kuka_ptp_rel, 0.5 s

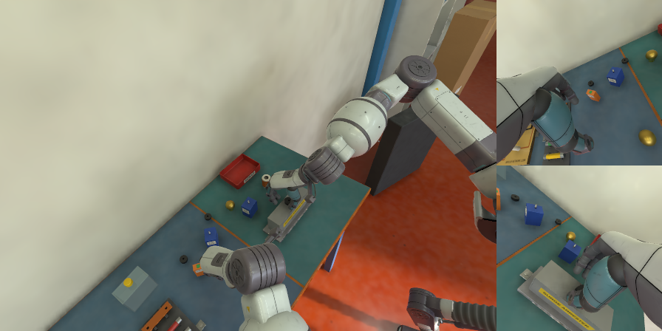R joints 152 39 -107 115 -110 75 -95, 745 -66 110, 0 0 -100, 100 -9 0, 38, tips 26 28 154, 33 86 155, 9 87 155. L joints 121 54 -60 108 66 -91 47, 786 261 185, 0 0 -100, -100 0 0, 48, tips 22 -11 153, 22 -104 155, 8 -54 93. Torso joints 273. Base. Camera 556 453 923, 35 -57 -74, -90 -42 -10

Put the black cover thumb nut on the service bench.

R: PTP_REL {A1 0.36, A2 1.42, A3 0.13, A4 2.38, A5 -0.28, A6 1.26, A7 1.61}
R: GRIP(37.4)
R: SET_thumb({thumb_x -2.2, thumb_y 2.7, thumb_z 0.0})
L: GRIP(48.1)
